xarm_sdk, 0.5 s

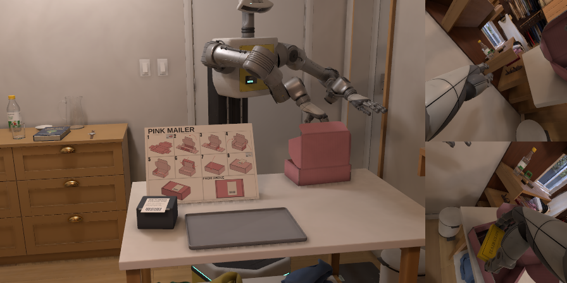R 469 50 169, 0 -1 -100, 97 25 0, 84, tips 10 0 134, 25 99 135, 7 100 136, -11 100 131. L 497 339 193, 37 -5 -93, -92 13 -38, 40, tips 30 -104 101, 29 -155 104, 4 -165 111, -19 -156 105. Base. Camera 1749 -1401 633, -79 55 -25, 58 82 -2
right.set_servo_cartesian([468.8, 49.7, 168.9, 180.0, 0.4, 104.5])
right.set_gripper_position(686)
right.move_thumb(10.3, -0.2, 133.6)
right.move_index(25.0, 99.3, 135.4)
right.move_middle(7.1, 100.1, 135.6)
right.move_ring(-10.9, 100.3, 130.8)
left.set_servo_cartesian([497.2, 338.9, 193.4, -157.9, 0.0, -98.0])
left.set_gripper_position(324)
left.move_thumb(30.4, -104.3, 100.8)
left.move_index(29.3, -155.0, 104.3)
left.move_middle(4.3, -165.2, 110.5)
left.move_ring(-19.1, -156.4, 105.1)
base.move(0.0, 0.0, 0.0)

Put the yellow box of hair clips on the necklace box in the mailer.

right.set_servo_cartesian([486.0, 45.0, 142.5, 179.8, 0.1, 108.1])
right.set_gripper_position(564)
right.move_thumb(9.3, 25.8, 133.6)
right.move_index(24.2, 85.0, 136.1)
right.move_middle(6.8, 91.7, 135.3)
right.move_ring(-10.4, 97.4, 131.0)
left.set_servo_cartesian([497.2, 338.8, 192.9, -157.9, 0.0, -98.0])
left.move_thumb(30.5, -104.3, 100.9)
left.move_middle(5.1, -164.4, 111.1)
left.move_ring(-19.3, -156.1, 105.3)
